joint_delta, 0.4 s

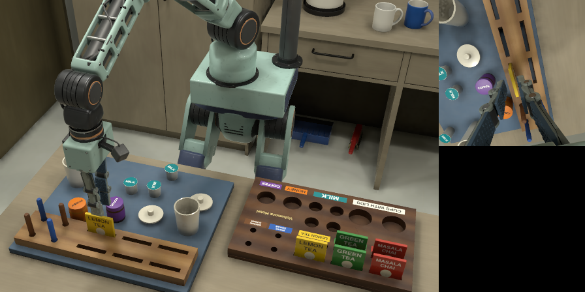R joints 25 43 19 75 -14 64 -94, 607 -129 134, 0 1 -100, 100 0 0, 23. Torso joints 338. Base. Camera 1372 365 965, -76 -23 -61, -29 96 0

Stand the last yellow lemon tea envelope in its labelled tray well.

R505509497498496491494500
